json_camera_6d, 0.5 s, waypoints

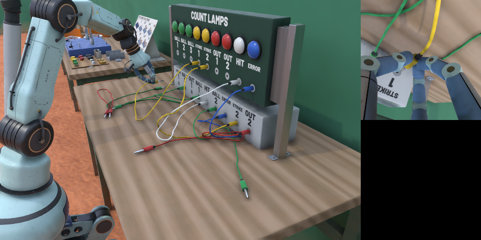R -132 -177 1304, 42 75 52, -48 -31 82, 4, tips 0 -21 144, 0 1 144, -8 1 147. Base. Camera 473, -3 -90 -43
{"arm": {"position": [-0.132, -0.177, 1.304], "rotation": [-0.774, 0.590, -0.230, -0.478, -0.307, 0.823], "gripper": 0.004, "thumb": [0.000, -0.021, 0.144], "index": [0.000, 0.001, 0.144], "middle": [-0.008, 0.001, 0.147]}, "base": [0.000, 0.000, 0.000]}

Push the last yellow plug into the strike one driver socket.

{"arm": {"position": [-0.118, -0.156, 1.320], "rotation": [-0.771, 0.597, -0.222, -0.479, -0.313, 0.820], "gripper": 0.036, "thumb": [0.000, 0.005, 0.130], "index": [-0.031, -0.018, 0.112], "middle": [0.029, -0.017, 0.111]}, "base": [0.000, 0.000, 0.000]}
